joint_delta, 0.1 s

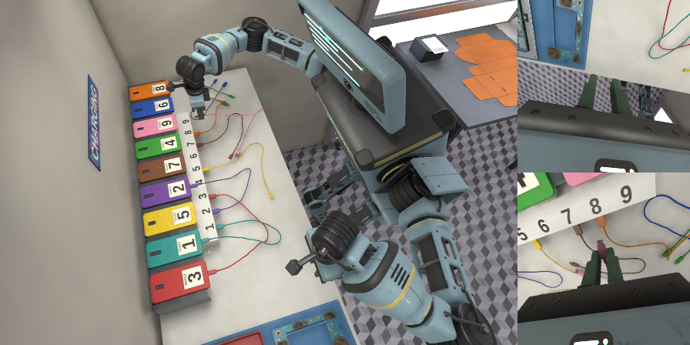R joints 123 53 -89 91 94 -95 43, 545 -334 989, 0 2 -100, -9 -100 -2, 11. L joints 136 72 -81 124 110 -110 54, 370 342 1093, 1 2 -100, -2 -100 -2, 23. Torso joints 408. Base. Camera 566 494 1857, -15 -51 -85, -96 29 0

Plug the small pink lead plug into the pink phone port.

R474460499395477521391489 L499501499500499501499500
